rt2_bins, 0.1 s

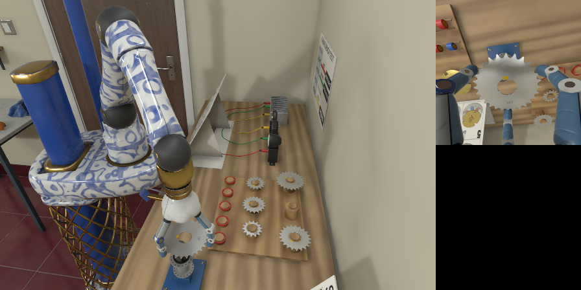R 302 -375 983, 0 0 -100, 73 68 0, 111, tips 0 -66 147, 55 29 147, -55 30 147. Base. Camera 403 -838 1553, -2 84 -55, 100 0 -3

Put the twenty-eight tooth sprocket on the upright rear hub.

0 126 127 125 128 128 128 82 128 128 128 128 128 128 128 128 128 128 128 128
